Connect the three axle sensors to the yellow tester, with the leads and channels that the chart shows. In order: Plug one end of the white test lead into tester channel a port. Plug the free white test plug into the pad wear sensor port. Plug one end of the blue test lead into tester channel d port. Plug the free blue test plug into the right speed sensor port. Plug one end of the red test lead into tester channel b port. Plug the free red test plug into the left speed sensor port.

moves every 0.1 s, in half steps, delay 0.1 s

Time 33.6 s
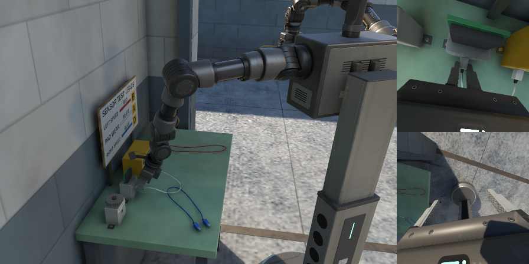C526 R619612696500600500593500536110e677534679 L444710539460591506515500599017e486586519

L503498501500500500500
hold
hold
hold
L502498499
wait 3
L502498499500500500510
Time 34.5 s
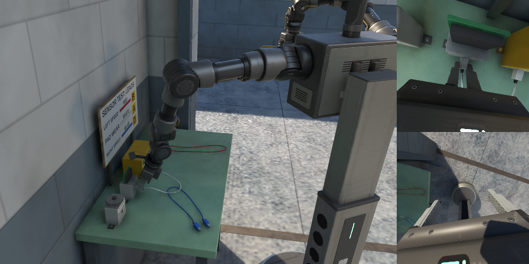C526 R619612696500600500593500536110e677534679 L444710539460591506515500599017e486586519

L502498499500500500509
hold
hold
hold
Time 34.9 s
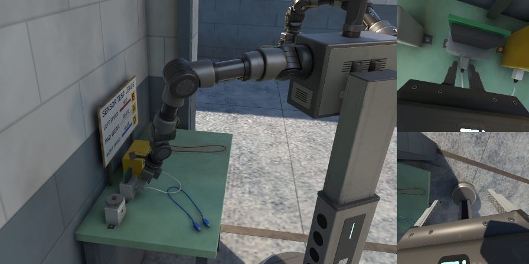C526 R619612696500600500593500536110e677534679 L445710539460591506515500599026e486586519

L506494499
L515486499
L529472496502492499500
L540460491506482499500
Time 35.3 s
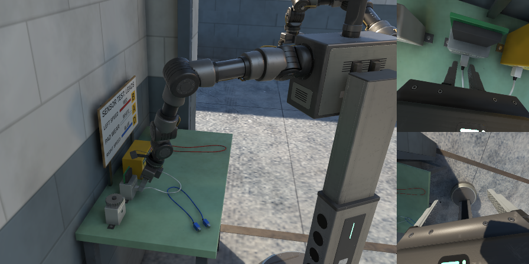C526 R619612696500600500593500536110e677534679 L447708539460591506514500599026e487585517

L550456483509468500500
L555458481511454499495
L558466482512444501500
L557474480513438504500
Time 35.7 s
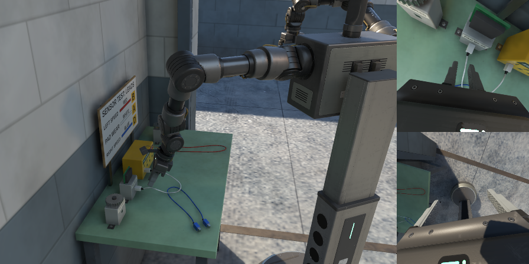C526 R619612696500600500593500536110e677534679 L457699536459591501488493599021e490578510

L557482480514436506500
L560486476514436506500
L563488474513436507500e504502494
L564492472512434510500e500512500
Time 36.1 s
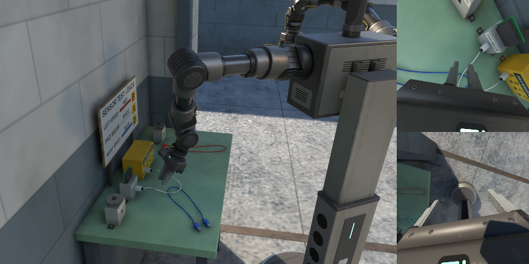C526 R619612696500600500593500536110e677534679 L469696531457590491447483583021e492575507

L564496472510434511500e490520516
L565500469508434512500
L567504468506434512500
L567506468506434512500
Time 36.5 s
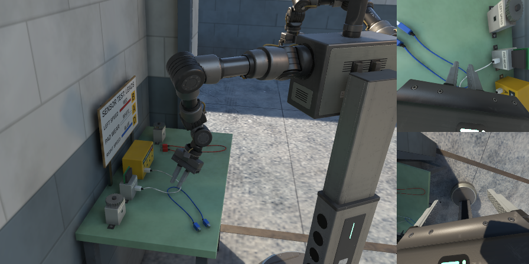C526 R619612696500600500593500536110e677534679 L482695525457588478418472549021e490578509

L566508466505434513500
L563510465501434515500
L561512465499434516500
L559514466497434517500
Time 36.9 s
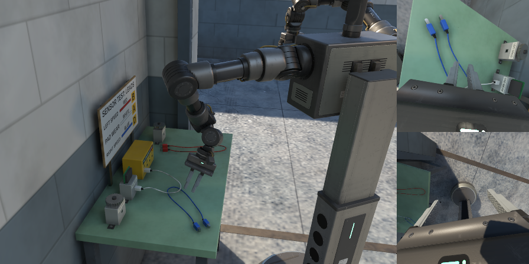C526 R619612696500600500593500536110e677534679 L496696519462584462408462507021e485589522

L559520461497436515500
L561528457496438513500
L557534453494448510500
L549538455495462507500
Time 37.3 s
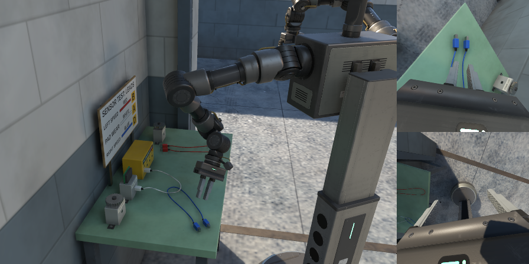C526 R619612696500600500593500536110e677534679 L508701511474580446417453469021e484601534

L535534462497476504500
L520526474
L510516484500496500500
L505510493
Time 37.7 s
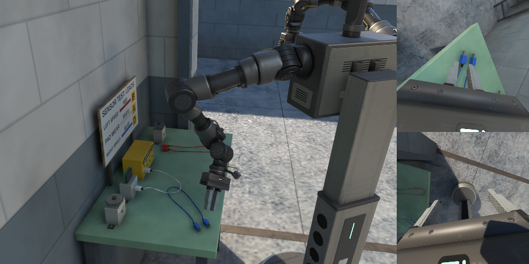C526 R619612696500600500593500536110e677534679 L514707504480578441424450459021e485607536

L503504496
hold
hold
L501502497
